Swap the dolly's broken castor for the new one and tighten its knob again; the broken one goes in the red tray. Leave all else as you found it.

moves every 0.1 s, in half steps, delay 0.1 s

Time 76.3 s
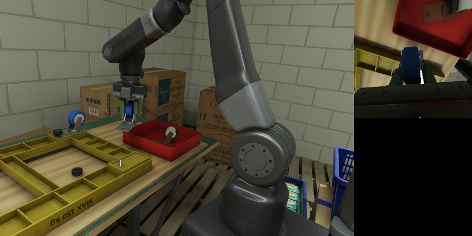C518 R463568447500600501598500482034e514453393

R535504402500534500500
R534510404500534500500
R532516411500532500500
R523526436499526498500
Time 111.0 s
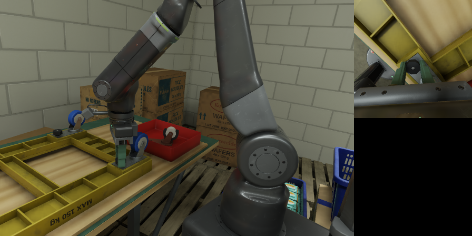C518 R465586403500600500471500596028e511452376

R500500500500606500500
R500500500500606500500
R500500500500606500500
R500500500500608500500
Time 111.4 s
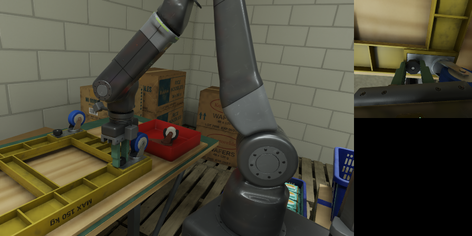C518 R465586403500600500550500587028e511452376

R500500500500608500500
R500500500500606500500
R500500500500606500500
R500500500500606500500
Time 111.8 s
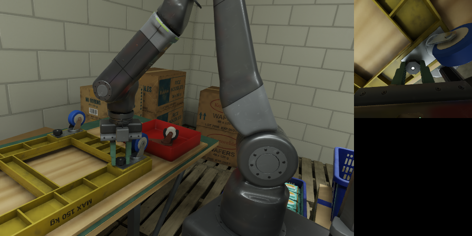C518 R465586403500600500597500523028e511452376

R500500500500606500500
R500500500500606500500
R500500500500608500500
R500500500500608500500
